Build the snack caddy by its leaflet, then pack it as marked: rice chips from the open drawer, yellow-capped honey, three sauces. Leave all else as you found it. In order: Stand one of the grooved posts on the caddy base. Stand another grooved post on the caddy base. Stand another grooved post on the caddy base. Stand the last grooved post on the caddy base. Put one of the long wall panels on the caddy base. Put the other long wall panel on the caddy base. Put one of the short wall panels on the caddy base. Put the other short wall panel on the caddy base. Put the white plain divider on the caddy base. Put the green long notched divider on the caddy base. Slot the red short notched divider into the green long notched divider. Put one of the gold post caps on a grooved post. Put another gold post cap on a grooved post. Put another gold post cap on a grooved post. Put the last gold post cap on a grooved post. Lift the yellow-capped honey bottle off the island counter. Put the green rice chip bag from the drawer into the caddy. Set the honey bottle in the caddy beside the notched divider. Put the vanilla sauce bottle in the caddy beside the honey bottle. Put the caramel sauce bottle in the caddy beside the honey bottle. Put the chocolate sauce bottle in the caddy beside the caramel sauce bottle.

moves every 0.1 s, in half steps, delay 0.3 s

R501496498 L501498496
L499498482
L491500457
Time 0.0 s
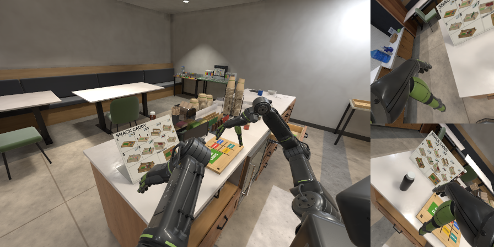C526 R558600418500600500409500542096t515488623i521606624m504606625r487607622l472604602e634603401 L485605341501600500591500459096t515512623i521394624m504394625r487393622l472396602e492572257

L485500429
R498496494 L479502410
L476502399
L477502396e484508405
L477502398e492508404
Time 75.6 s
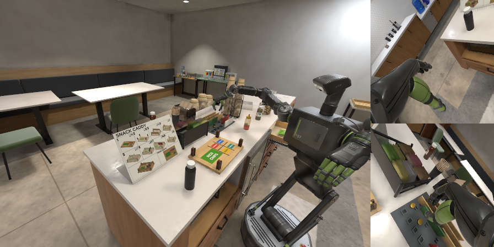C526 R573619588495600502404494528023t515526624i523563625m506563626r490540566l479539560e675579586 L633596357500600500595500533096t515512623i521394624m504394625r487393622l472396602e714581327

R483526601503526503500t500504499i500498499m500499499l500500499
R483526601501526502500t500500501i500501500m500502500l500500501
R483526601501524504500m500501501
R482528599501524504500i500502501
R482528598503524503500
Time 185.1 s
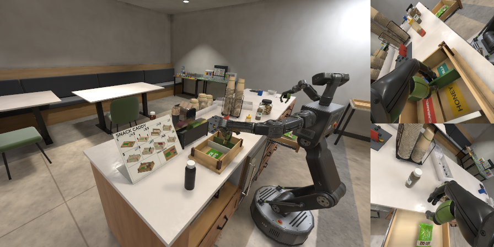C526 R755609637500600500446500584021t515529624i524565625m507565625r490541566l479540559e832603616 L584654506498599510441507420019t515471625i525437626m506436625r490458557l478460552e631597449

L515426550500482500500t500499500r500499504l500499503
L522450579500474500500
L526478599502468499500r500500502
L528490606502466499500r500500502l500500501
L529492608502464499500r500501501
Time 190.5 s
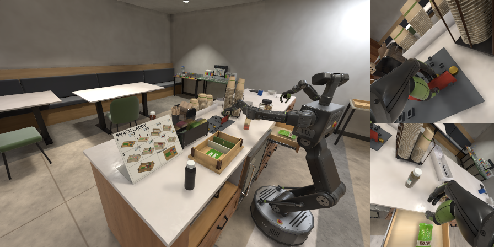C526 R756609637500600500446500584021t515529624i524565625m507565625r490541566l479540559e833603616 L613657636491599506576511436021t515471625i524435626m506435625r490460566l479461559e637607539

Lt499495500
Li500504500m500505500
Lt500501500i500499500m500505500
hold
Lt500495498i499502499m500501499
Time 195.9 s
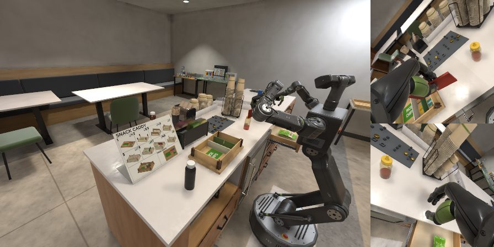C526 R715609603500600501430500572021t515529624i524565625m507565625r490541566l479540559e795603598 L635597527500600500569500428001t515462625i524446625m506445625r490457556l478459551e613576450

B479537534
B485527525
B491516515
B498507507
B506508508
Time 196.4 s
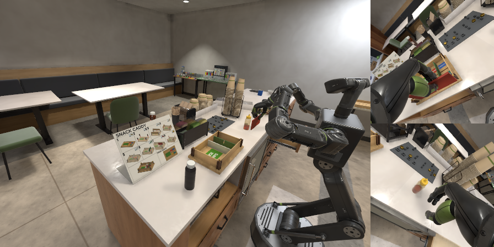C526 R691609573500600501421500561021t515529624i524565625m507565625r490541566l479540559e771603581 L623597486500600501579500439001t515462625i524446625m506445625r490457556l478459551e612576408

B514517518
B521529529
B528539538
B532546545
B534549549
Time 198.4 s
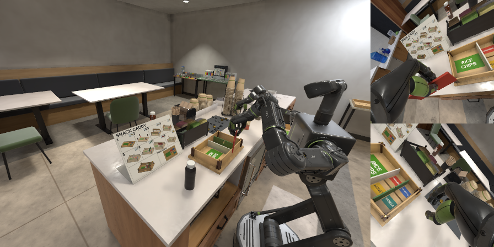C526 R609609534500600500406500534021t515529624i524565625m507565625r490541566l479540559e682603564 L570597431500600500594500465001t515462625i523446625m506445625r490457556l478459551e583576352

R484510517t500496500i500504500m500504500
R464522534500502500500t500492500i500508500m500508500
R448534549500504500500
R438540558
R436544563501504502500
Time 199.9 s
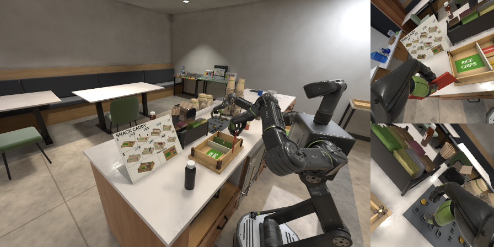C526 R569637574501600500409501542037t515521624i524573625m507573625r490541566l479540559e662614558 L570597431500600500594500465001t515462625i523446625m506445625r490457556l478459551e583576352

R483566513e491516490
R495558506e503516495
R501546502e500520494
R501532498
R501520496
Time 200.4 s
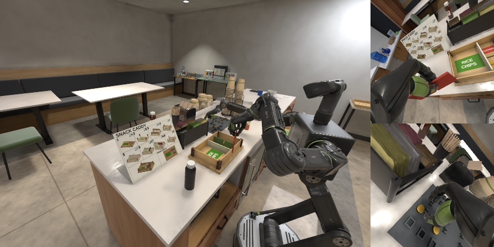C526 R561656582501600500410501543037t515521624i524573625m507573625r490541566l479540559e656617554 L570597431500600500594500465001t515462625i523446625m506445625r490457556l478459551e583576352

hold
R501500498
hold
hold
Lt502485495i499509496
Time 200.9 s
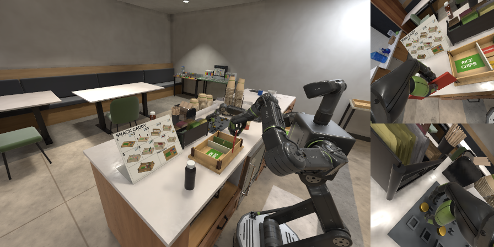C526 R561660582500600500410500543037t515521624i524573625m507573625r490541566l479540559e656620553 L570597431500600500594500465001t515462625i523446625m506445625r490457556l478459551e583576352

hold
R501496496
R498496494
hold
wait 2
R500512500
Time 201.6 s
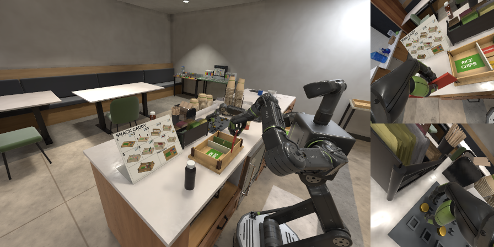C526 R560660582500600500410500543037t515521624i524573625m507573625r490541566l479540559e656620553 L570597431500600500594500465001t515462625i524447625m506445625r490457556l478459551e583576352

R498528499
R498530499
R499522498
R501516498
R503510497
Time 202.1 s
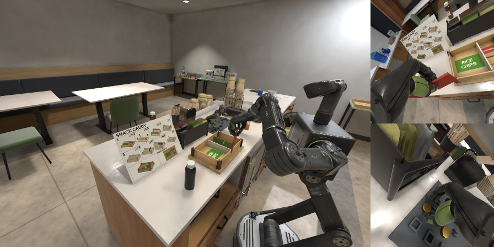C526 R559665582500600500410500543037t515521624i524573625m507573625r490541566l479540559e655622552 L570597431500600500594500465001t515462625i524447625m506445625r490457556l478459551e583576352

hold
hold
hold
Rt500505500i500496500m500495500 L507508523500502500500
L511518551501506502500
Rt500505500i500496500 L514528575501508502500
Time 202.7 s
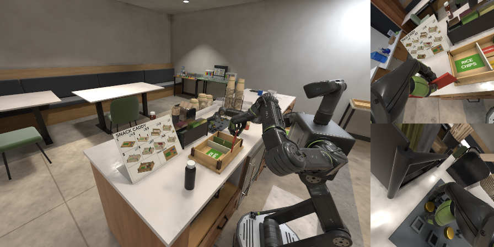C526 R560668582500600500410500543037t515521624i524573625m507573625r490541566l479540559e655623552 L570597432500600500594500465001t515462625i524447625m506445625r490457556l478459551e583576352

Rt500504500i500496500m500495500 L519532590501508504500
Rt500504500i500496500m500495500 L521536596501510504500
Rt500499500i500496500m500495500 L521536596501510504500
Rt500503499i499499500m500499499 L521536596501510504500e491504586
Rt501512497i499497499m499496498r500500499l500500499 L521534596503510503500
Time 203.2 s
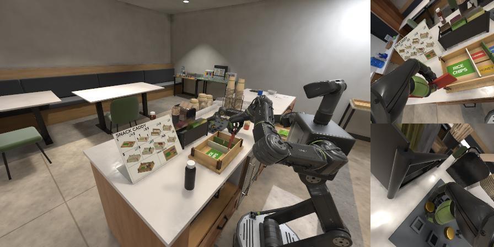C526 R559668582500600500410500543026t515526624i524567625m507566625r490541566l479540559e655623552 L574605452498600500591502459001t515462625i524447625m506445625r490457556l478459551e578577370

R503494497t502521494i499494498m499493497r500500497l500500497 L520534594503510503500
R501486498t502522493i499491497m499491496 L520534594503510503500
R501464498i499490497m500489496r500500497 L518534595501510504500
R501438496t501519494r500500497l501501498 L518536595501510504500e515516585
R503414495l501501498 L520536594503510503500e521516583
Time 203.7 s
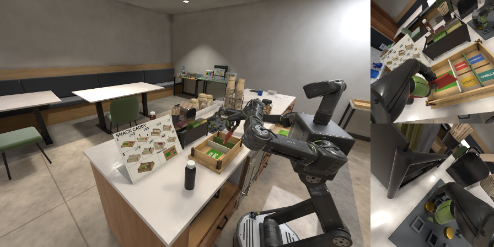C526 R560666582500600500410500543022t515529624i524566625m506566625r490541563l479540557e655623552 L579616482495600501586505450001t515462625i524447625m506445625r490457556l478459551e577579395

R506398492500498500500r500500497l501501498 L520534594503510503500e524522578
R520400475502492499500l500500498 L518538588503510503500e528526577
R533408457502486499500r500501497l500500498 L517540578503508503500e529526567
R545424442499482498500 L511544551502506501500e519528542
R552432432498478499500r500501498l500501498 L504542522e509528522
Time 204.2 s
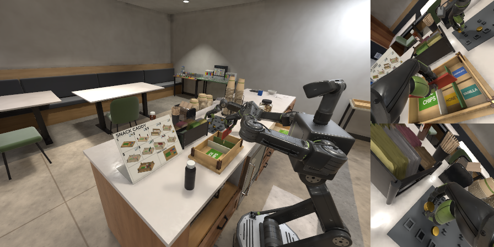C526 R561645580500600501409500541022t515529624i524566625m506566625r490541559l479541554e656614555 L583626506493600502582507443001t515462625i524447625m506445625r490457556l478459551e583584418

R556438424500474500500 L499530504e502518508
R556440424499474498500 L499518498
R557440426498476499500r500501499 L501506496
R557440426498476499500
R555442427499476498500 L501498498
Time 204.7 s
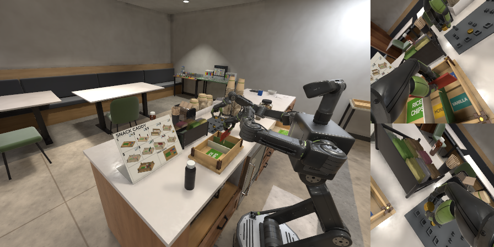C526 R575627563500600501402500521022t515529624i524566625m506566625r490542557l478541552e667611560 L584636514492600503580508441001t515462625i524447625m506445625r490457556l478459551e586589424

R552444432500476500500
R543456443498480501500
R531466457498486499500
R519478471499492498500e501486502
R511486482499494498500
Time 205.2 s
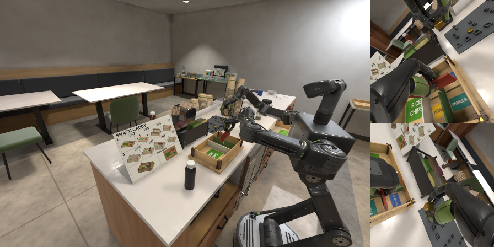C526 R589612544499600501400499499022t515529624i524566625m506566625r490542556l478542551e672607562 L585636514492600503580508441001t515462625i524447625m506445625r490457556l478459551e586590424

R508492491
hold
hold
hold
hold
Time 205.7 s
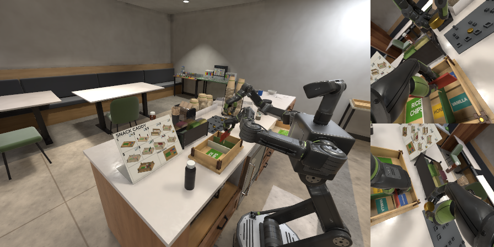C526 R592609542500600501400500496022t515529624i524566625m506566625r490542556l478542551e673605563 L584636514492600503580508441001t515462625i524447625m506445625r490457556l478459551e586590424

hold
R500498494 L501496496
hold
L501498496
L501498496
hold
Rt500519494i498490497r499501499 L501498498498500501500t504485495
L495506497493496496500
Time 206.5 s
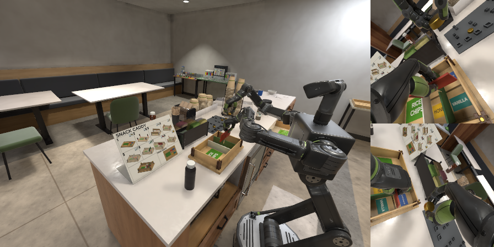C526 R591609541500600500400500496022t515529624i524566625m506566625r490542556l478542551e673605563 L584636514492600503580508441001t515462625i524447625m506445625r490457556l478459551e585590423

L489514499488494493500
L491520498491496497500
L498524499496498499500
L501526498
L501526496
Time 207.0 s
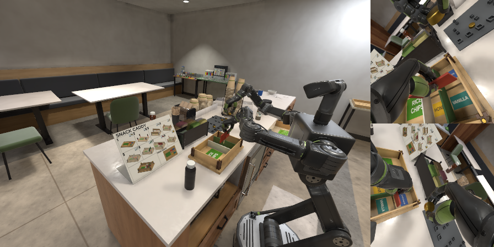C526 R591609541500600500400500496022t514529624i524566625m506566625r490543556l478542551e673605563 L583640514495600496582502443002t515462625i524447625m506445625r490457556l478459551e587591426

L501524496
L501520498
L501516498
L501512498
L501506498
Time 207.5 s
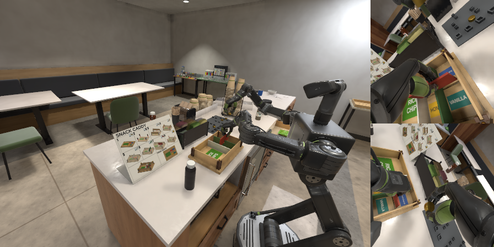C526 R591609541500600500400500496022t514529624i524566625m506566625r490543556l478542551e673605563 L582647514495600496582501443002t515462625i524447625m506445625r490457556l478459551e587595426

hold
hold
hold
hold
L501504496500502500500t502485495
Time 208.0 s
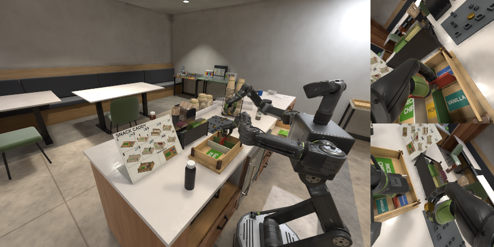C526 R591609541500600500400500496022t514529624i524566625m506566625r490543556l478542551e673605563 L582649514495600496582501443002t516462625i524447625m506445625r490457556l478459551e587596426

L501510496499504498500
L501514496499504498500e499522496
L501514498e502530501
L501512498
L501512498
L501514498
L501510498
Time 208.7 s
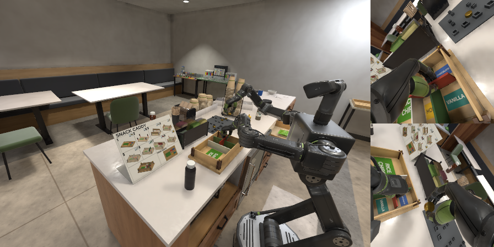C526 R591609541500600500400500496022t514529624i524566625m506566625r490543556l478542551e673604563 L582653513496600496581500441001t515462625i524447625m506445625r490457556l478459551e587601426

R501496498 L501508498
L501506498
hold
hold
Lt502488496i499506498m500504498
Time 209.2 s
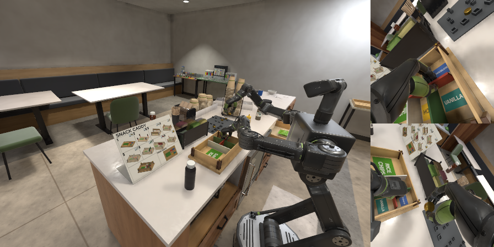C526 R591609541500600500400500496022t514529624i524566625m506566625r490543556l478542551e673605563 L582656514496600495581500441001t515462625i524447625m506445625r490457556l478459551e587603426

Rt502519494 L501496498t501496499i500502499m500502499
Lt500501500i500499500m500499500
L503494497t500503500i500497500m500497500
L503486497t500505500i500495500m500495500
L501474496t500509499i501489500m500491500r500502504l500500503
L501456496t500507499i500492500m500493500r500501503l500501503
L500438494r500502507l501502506
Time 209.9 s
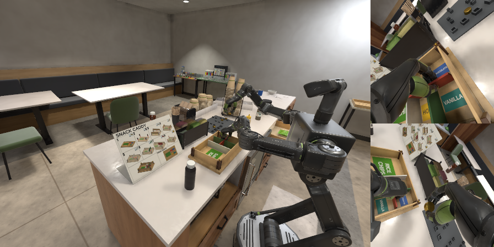C526 R591609541500600500400500496022t515529624i524566625m506566625r490543556l478542551e673605563 L583656514496600495581500441006t515465625i524444625m506443625r490457556l478459551e587603426

L497424476t500501500r500500504l500501503
R498498494 L492420452502496499500r500500504l500500503e481454464
R483504478501502502500e475510493 L483436424502494499500r500500502l500500502
R464510459500504500500e459506487 L479458404500494500500t500499500r500500502
R443512442500504500500e442502480 L474466395502494499500
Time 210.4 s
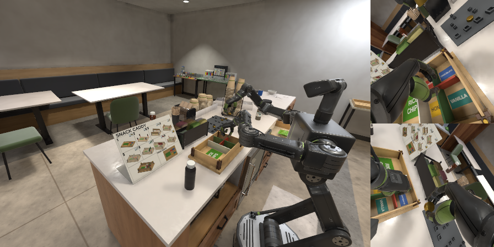C526 R591609541500600500400500496022t515529624i524566625m506566625r490543556l478542551e672605562 L581639509496600496581501442022t515472624i524436625m506435625r490459563l478460557e584594421

R432524433500504500500 L476476392501492498500r500500502l501500501
R429524430501506502500 L476472394499492498500r500501501
R429524430501506502500 L478474394499492498500r500501501
R429522432501506502500 L479472396500492500500l500500501
R429522430500506500500 L478474394500492500500
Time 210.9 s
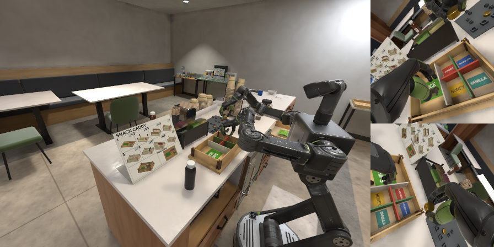C526 R575615526500600500400500500022t515529624i524566625m506566625r490543556l478542551e656608556 L575630482497600498585501447021t515471624i524436625m506435625r490459565l479460559e576589397

R428522428500506500500 L476474394499494498500
R427524426501506502500 L476474394499494498500
R428524428 L476472394499492498500e519494398
R429522430501504502500 L479472396499492498500e527492398
R429522432501506502500 L479472398500494500500
